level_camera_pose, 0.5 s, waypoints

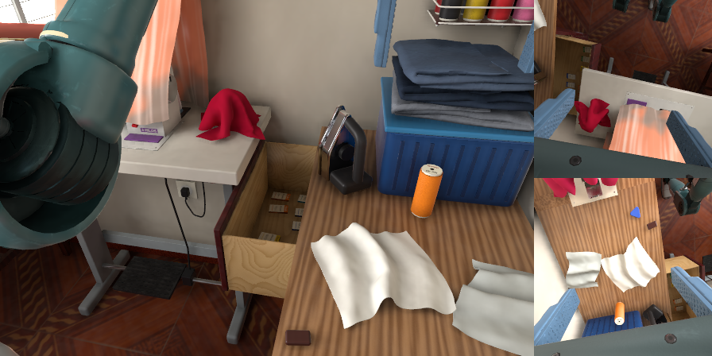R 159 98 326, 0 100 0, -98 0 22, 110. L -285 -10 679, 0 100 0, -98 0 22, 110. Camera 784, -2 57 82, 100 3 0
R540525332500600500402500522110 L429497420500600500402500522110

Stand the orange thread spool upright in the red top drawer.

R540521331 L429493420500600500402500522110
